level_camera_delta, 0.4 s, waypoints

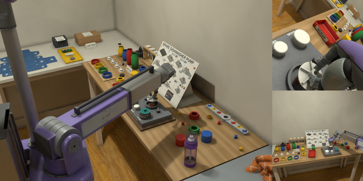R 52 906 1499, 1 100 1, -58 0 81, 0, tips 15 37 122, 16 63 122, 7 33 70, -8 29 64, -17 31 57. Base. Camera 1856, -2 50 87, 100 5 0

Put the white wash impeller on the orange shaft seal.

R499506501t502520492i503483495m500500500r500500499l500500501 B500500500
